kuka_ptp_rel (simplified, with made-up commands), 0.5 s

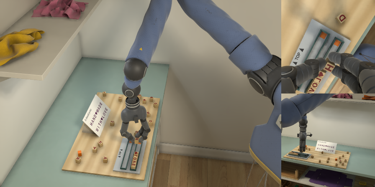R joints -30 125 10 127 -54 14 -28, 534 -476 884, -6 4 -100, -99 16 7, 6, tips 0 -15 176, 15 10 176, -15 17 179. Torso joints 621. Base. Camera 1016 577 1920, -36 -74 -57, -90 43 1

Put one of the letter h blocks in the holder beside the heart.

PTP_REL {A1 -5.21, A2 1.52, A3 2.26, A4 -0.34, A5 2.36, A6 -1.95, A7 1.65}
GRIP(0.0)
